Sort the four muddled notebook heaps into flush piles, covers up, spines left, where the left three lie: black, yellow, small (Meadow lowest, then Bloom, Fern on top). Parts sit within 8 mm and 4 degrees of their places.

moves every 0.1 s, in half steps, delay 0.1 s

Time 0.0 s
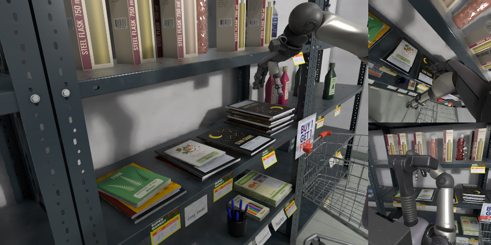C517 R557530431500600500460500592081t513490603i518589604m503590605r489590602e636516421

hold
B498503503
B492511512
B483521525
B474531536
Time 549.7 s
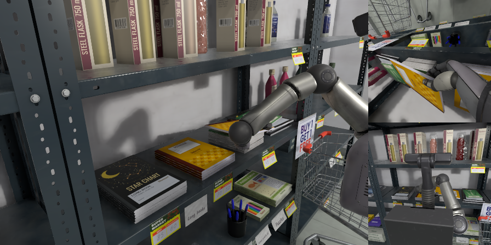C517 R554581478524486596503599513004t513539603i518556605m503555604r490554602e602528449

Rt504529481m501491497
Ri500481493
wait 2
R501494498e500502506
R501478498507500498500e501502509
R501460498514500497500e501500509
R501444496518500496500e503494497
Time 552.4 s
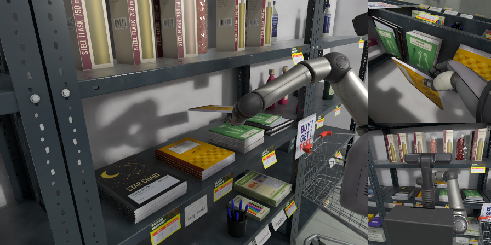C517 R544559482488484598498599516004t514538603i519555605m504555604r489553602e616519456

R493494480500416500500
R496500475502414501500
R506508468505416504500
R517518461508420507500
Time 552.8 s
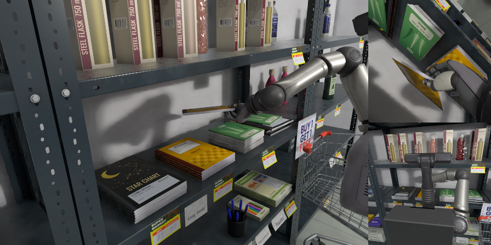C517 R540556480444487582493599511004t514538603i519556605m504555604r489553602e632517466

R530536449508424512500
R536552443510430514500
R536564445508444514500
R528566455506458513500
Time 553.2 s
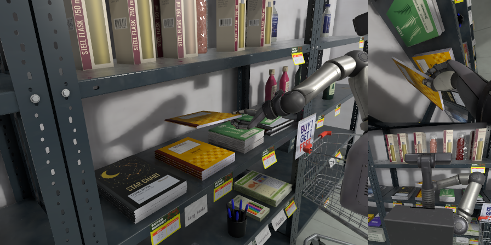C517 R543561471411480542482598509004t514538603i519555605m504555604r489553602e646522479

R515570471502476505500t503529481i498480492m500490496r501495498
R505572487499488497500
R498576495497496490500
R496576499496500488500
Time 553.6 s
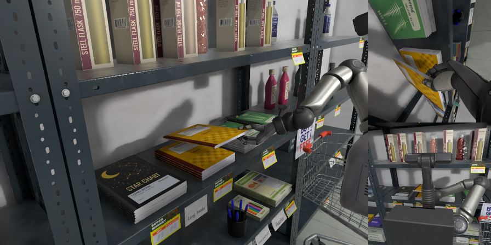C517 R546572465406476524477597507004t514538603i518555605m503555604r489553602e648530486

R496566499496502488500
R498550499497500490500
R499528497498500493500
Rt502523487i499485495m501493497r500497499
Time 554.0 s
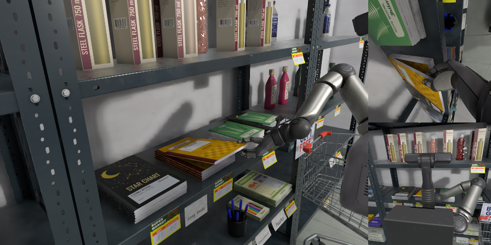C517 R546585464404484524484599504004t513538603i518555605m503555604r490552602e642534489

Rt500508497i500495499m500498499r500499500
R500500500498500499500t500499500i500501500m500501500r500501500
Rt500498500i500502500m500502500r500502500
Rt500497500i500503500m500503500r500503500
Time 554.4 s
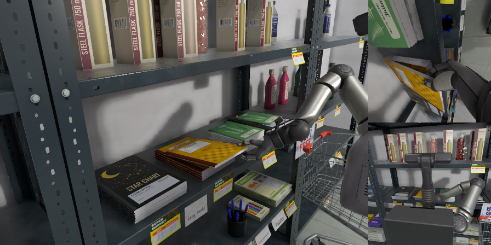C517 R546588464404486524487599504006t513537604i518556605m503555604r489554602e641534489

R499498497t500496500i500504500m500504500r500504500
Rt500486500i500508500m500508500r500507500
Rt500486501m500508501r500506500
Rt500488501m500507501r500505500
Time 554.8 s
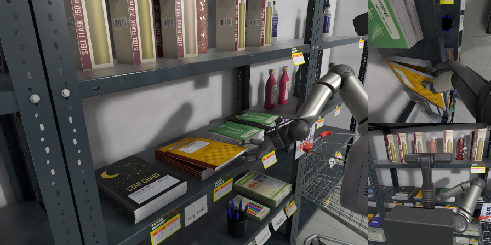C517 R546588464404487524487599503017t513532604i518562605m503561604r489559602e641534489

Rm500503500
Rm500499500
Rm500496500
R499500497t500499500i499500501m500494500r500499500
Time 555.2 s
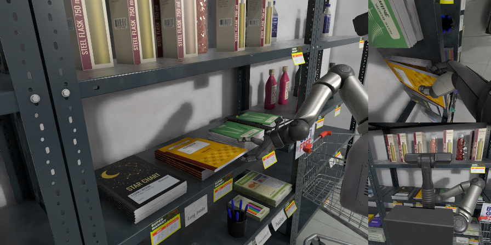C517 R546588464404487524487599503034t513521605i518567605m503567605r489565602e641534489

R498504499498500489500r501498500
R496508500495500474500i500499500m500495500r500498500
R493510502491500456500i500496500m500496500r500497500
R489510500487502444500i500494500m500496500r500497500e487444444
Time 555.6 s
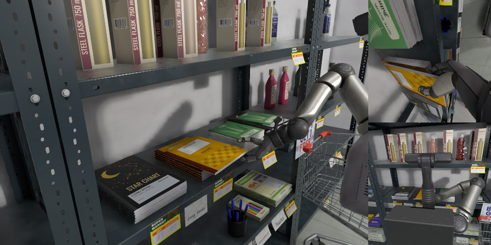C517 R545589465403493524493600502032t513520605i517566606m503563605r490564602e641532487

R485512501483502436500i500494500e473470464
R483514500481502431500m500497499r500498500e457504490
R485516499481500435500e449522504
R489514496484498445500e450524507
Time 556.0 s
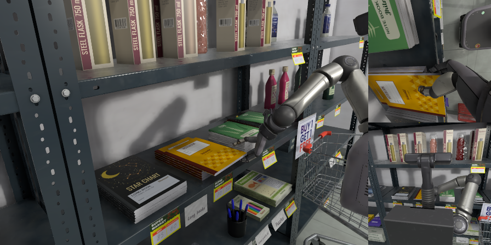C517 R543592466407528525527596493028t513520605i517560606m503560606r490561602e637526481

R503510493490496464500i500499500m501500500r500499500e471514504
R518504492r500499500
R538502489m500500501
R552498485
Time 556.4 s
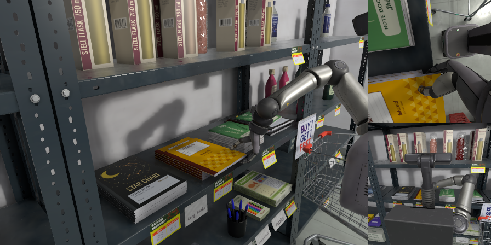C517 R543595465417552521551585487027t513520605i517559606m504559605r490560602e632529482

R557500485m499500500
R552500485
R538500491
R519500494
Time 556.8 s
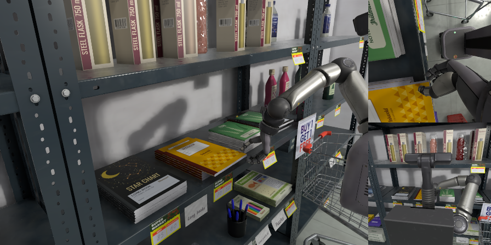C517 R552595463417552521551585487027t513520605i517559606m503559605r490560602e638527482

hold
hold
hold
R488490474499508497500
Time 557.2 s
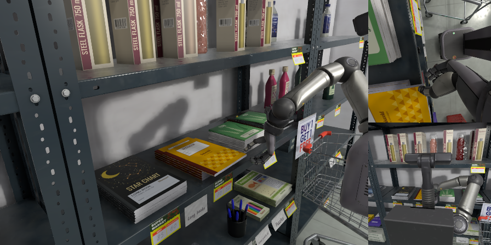C517 R555595462417552521551585487027t513520605i517559606m503559605r490560602e640527482

R478482451499514497500
R463478428500520496500
R453478420500522496500
R440484422498524495500
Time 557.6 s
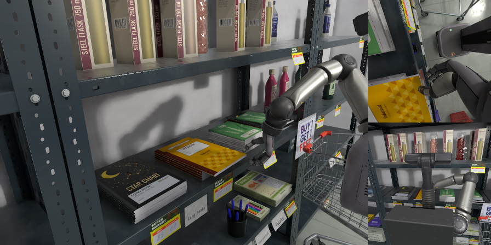C517 R551592454420554527551584483027t513520605i517559606m503559605r490560602e635524478

R429490428498526495500
R427496443498524495500
R432498460499518497500
R445498486498512499500
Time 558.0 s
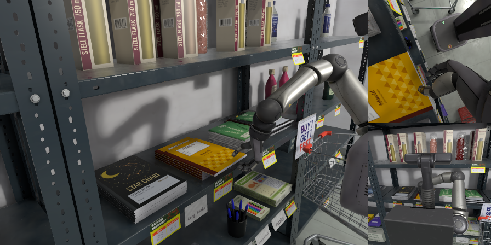C517 R539591443427557538551582474027t513520605i517559606m503559605r490560602e620522466

R459498508
R464498527
R464500533
R461500537
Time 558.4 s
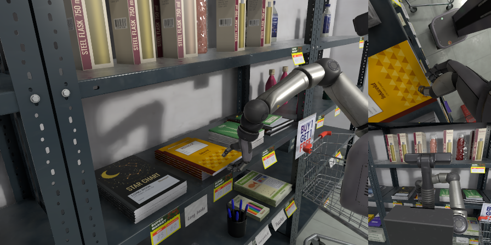C517 R532591445429558540550582471027t513520605i517559606m503559605r490560602e613525463

R464500533
R471500527
R480500520
hold
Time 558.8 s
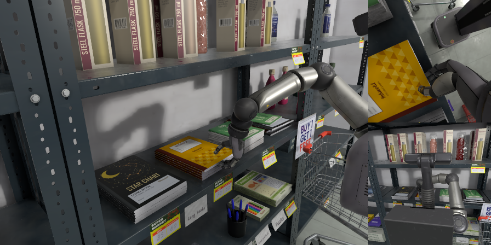C517 R526591451429558540550582471027t513520605i517559606m503559605r490560602e610528465

R497498503i500499499
R505494493
R512484485501502503500
R522462476508514512500
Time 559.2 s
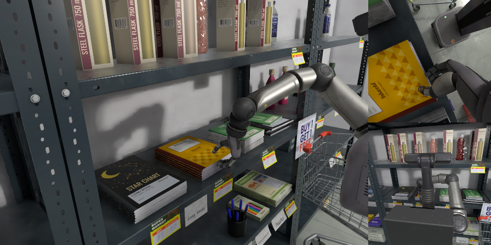C517 R525591451429557540550582471027t513520605i517559605m503559605r490560602e609529465

R530442466515528523500
R531430463523540530500i500501501
R529432464526542533500
R518452475519532524500
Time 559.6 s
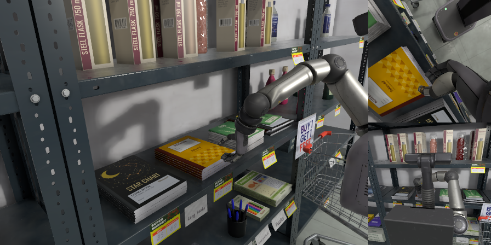C517 R529582447429547553537588472027t513520605i517559605m503559605r490560602e614522458

hold
R501492496503506503500
hold
hold
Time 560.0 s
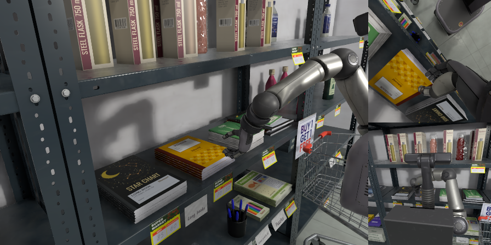C517 R532576444434534566524594476027t513520605i517560606m503559605r490560602e616517449

hold
Re493512525
Re480530554
Re469548578
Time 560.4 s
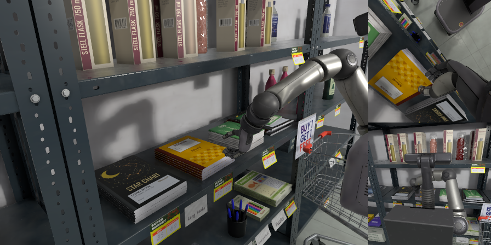C517 R532576444434534566524594476027t513520605i517560606m503559605r490560602e616517449

Re463562582
Re460570577
Re460578568
Re459584559
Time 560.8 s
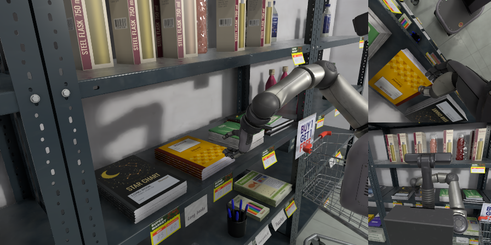C517 R532576444434534566524594476027t513520605i517560606m503559605r490560602e610527463

Re456592550
Re456596539
Re455600528
Re459600519
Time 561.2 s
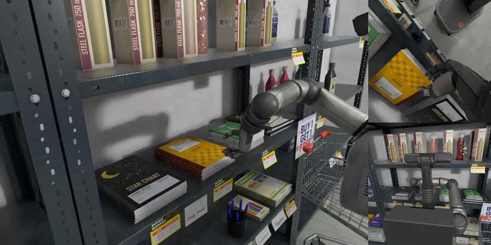C517 R531576444434535566524594475027t513520605i517560606m503559605r490560602e603542472

Re457602505
Re465588497
hold
hold
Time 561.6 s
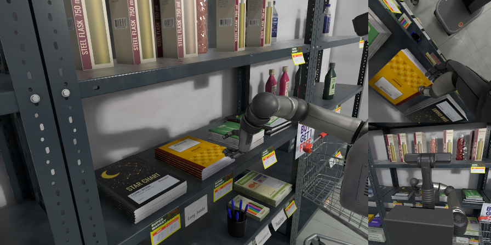C517 R531576444434535566524594475027t513520605i517560606m503559605r490560602e596559474

hold
hold
hold
R514498526508488484500e519482518
R528498557518476468500e539460534
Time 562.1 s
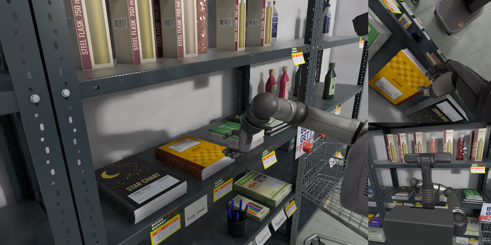C517 R531576444434534567524594476027t513520605i517560606m503559605r490560602e595562474

R545498592530462449500e567432549
R554498612536452439500e586414549
R561500628542444433500e605406546
R568500639546438430500e616406537
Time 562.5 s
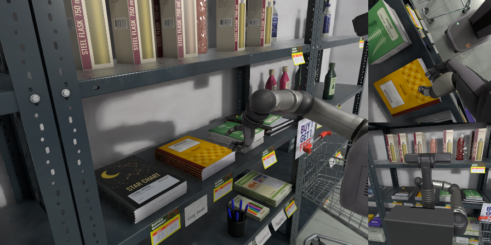C517 R537576457431542559550587496027t513520605i517560606m503559605r490560602e604552481

R571500646547434432500e625416530
R574500650543434437500e625444532
R572500649537442446500
R571502646531450456500
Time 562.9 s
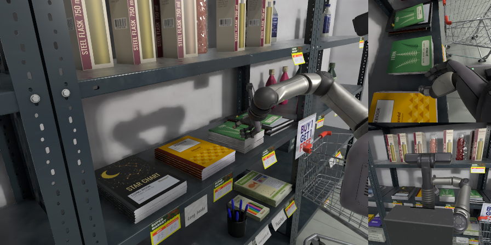C517 R549577481431556546572557540027t513520605i517560606m503559605r490560602e625538487

R569504646525460467500
R571506646520468475500
R575506654516474480500
R579506664515476482500
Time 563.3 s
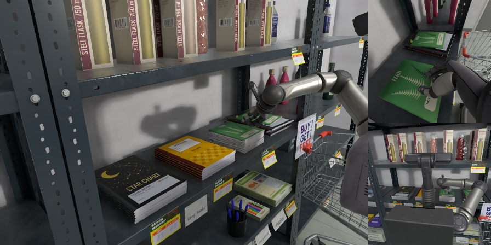C517 R560578504433564538569534564027t513520605i517560606m503559605r490560602e646541494

R582506674515478484500
R585508677514478486500
R586510675511480487500e579560506
R585510673511482487500
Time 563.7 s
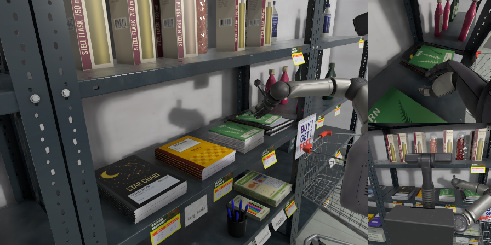C517 R574579532434568534561522576027t513520605i517560606m503559605r490560602e665550497

R580512662511484489500
R574512651510486491500
R564510631509488493500
R553512610508490495500
